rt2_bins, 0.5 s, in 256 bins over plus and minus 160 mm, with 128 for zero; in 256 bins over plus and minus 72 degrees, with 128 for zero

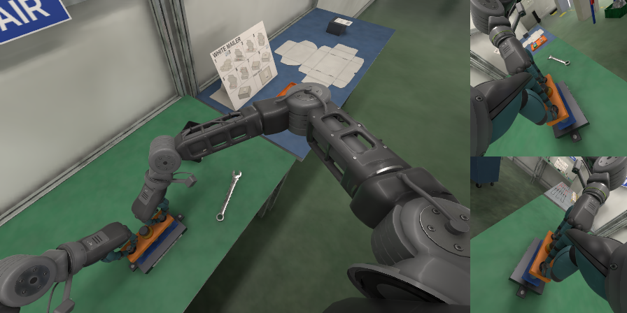R 485 -54 118, 1 -1 -100, 1 100 -1, 4, tips 14 33 124, 16 59 125, 6 44 64, -10 41 57. L 485 53 118, 1 0 -100, -5 100 0, 4, tips 16 -32 125, 16 -58 125, 6 -44 64, -10 -41 57. Base. Camera 204 -55 702, 35 -43 -83, -78 -63 0

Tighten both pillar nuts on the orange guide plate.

0 128 128 128 129 127 55 255 128 128 128 128 128 128 128 129 127 128 128 128 127 129 128 128 128 61 255 127 128 129 128 128 128 128 127 127 128 126 127 128 128 128
